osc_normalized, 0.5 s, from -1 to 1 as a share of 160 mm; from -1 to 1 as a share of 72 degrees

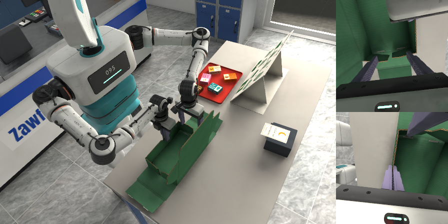R 340 51 837, 0 0 -100, 100 2 0, 2. L 417 161 869, 2 0 -100, -100 0 -2, 96. Base. Camera 868 -392 1818, -48 45 -75, 77 63 -12

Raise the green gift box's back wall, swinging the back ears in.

[0.002, 0.002, 0.110, 0.002, -0.003, -0.003, 0.52, 0.000, 0.000, 0.000, 0.000, 0.000, 0.000, -0.51, 0.000, 0.000, 0.000]
